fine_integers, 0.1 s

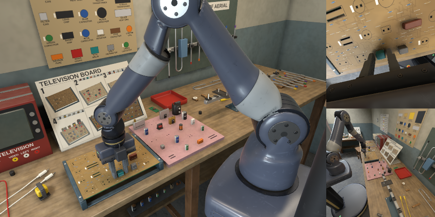R 446 209 39, 0 0 -100, -28 -96 0, 30. Base. Camera -31 540 564, 57 -67 -47, -78 -63 -4
44646,20861,3937,31071,-4468,67,2979,0,0,0

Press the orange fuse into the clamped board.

44584,20553,6262,31073,-4468,68,2979,-2,-6,0
